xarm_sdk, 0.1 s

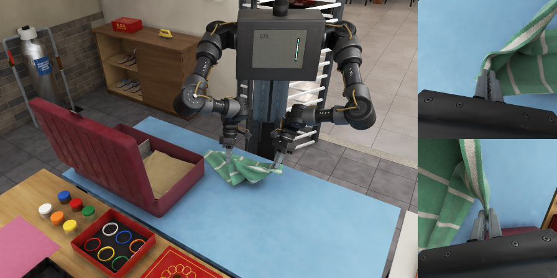R 342 -197 139, 34 -4 -94, 94 -9 34, 6. L 361 16 138, 46 -30 -84, -84 -45 -30, 3. Base. Camera 1521 -129 1104, -81 -11 -58, -11 99 -3
right.set_servo_cartesian([341.9, -196.8, 138.7, 160.0, 0.3, 84.6])
right.set_gripper_position(50)
left.set_servo_cartesian([360.7, 16.3, 138.3, -160.5, -27.4, -70.8])
left.set_gripper_position(24)
base.move(0.0, 0.0, 0.0)

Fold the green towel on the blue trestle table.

right.set_servo_cartesian([349.0, -197.0, 144.6, 159.5, 0.3, 85.6])
right.set_gripper_position(57)
left.set_servo_cartesian([365.0, 17.5, 144.1, -159.8, -27.1, -70.7])
left.set_gripper_position(25)
